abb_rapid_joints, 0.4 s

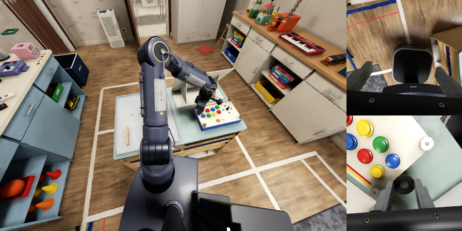R joints 79 27 -58 105 46 53 41, -142 -540 127, 0 0 -100, 32 95 0, 34. L joints -23 17 2 86 -19 86 28, 425 131 376, 0 0 -100, 0 -100 0, 110. Torso joints 474. Base. Head -83 57. Camera -20 -71 755, 7 -55 -83, -99 -12 0
T_ROB_R: MoveAbsJ [79.3,26.8,-58.0,104.8,46.2,53.4,40.6], vmax, fine, tool0;
T_ROB_R: g_MoveTo 34.3;
T_ROB_L: MoveAbsJ [-23.0,16.6,1.9,86.5,-18.6,85.9,27.7], vmax, fine, tool0;
T_ROB_L: g_MoveTo 110.0;
Set_torso [474.1];
Set_base [0.0,0.0,0.0];
Set_head [-83.1,56.5];

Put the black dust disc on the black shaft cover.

T_ROB_R: MoveAbsJ [97.3,36.7,-54.0,84.1,49.6,66.7,37.9], vmax, fine, tool0;
T_ROB_R: g_MoveTo 24.7;
T_ROB_L: MoveAbsJ [-23.1,16.6,1.9,86.5,-18.7,85.9,27.7], vmax, fine, tool0;
Set_head [-83.0,56.5];
